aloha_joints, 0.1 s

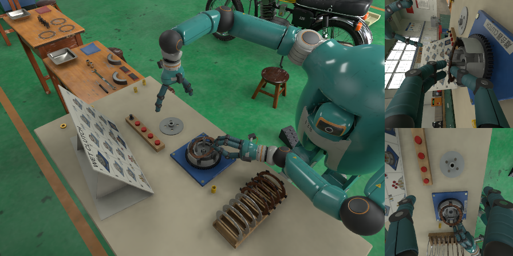R joints 94 77 -68 83 98 -96 -164, 524 -377 202, -1 -1 -100, -98 -19 2, 126, tips 0 -75 146, 12 74 147, -12 74 147. L joints 82 27 -96 108 -30 -54 107, 455 -179 92, 64 -75 -15, -10 11 -99, 6, tips 0 11 144, 12 -12 146, -12 -12 146. Torso joints 460. Base. Camera 863 310 848, -36 -59 -72, -86 51 1
[1.437, 0.463, -1.673, 1.876, -0.518, -0.946, 1.872, 0.05, 0.000, 0.011, 0.144, 0.012, -0.012, 0.146, -0.012, -0.012, 0.146, 1.635, 1.351, -1.186, 1.442, 1.715, -1.682, -2.858, 1.00, 0.000, -0.075, 0.146, 0.012, 0.074, 0.147, -0.012, 0.074, 0.147, 0.460, 0.000, 0.000, 0.000]

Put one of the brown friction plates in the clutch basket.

[1.438, 0.470, -1.672, 1.890, -0.516, -0.952, 1.866, 0.14, 0.000, 0.020, 0.146, 0.012, -0.015, 0.146, -0.012, -0.015, 0.146, 1.636, 1.351, -1.186, 1.442, 1.715, -1.683, -2.858, 1.00, 0.000, -0.075, 0.146, 0.012, 0.074, 0.147, -0.012, 0.074, 0.147, 0.460, 0.000, 0.000, 0.000]
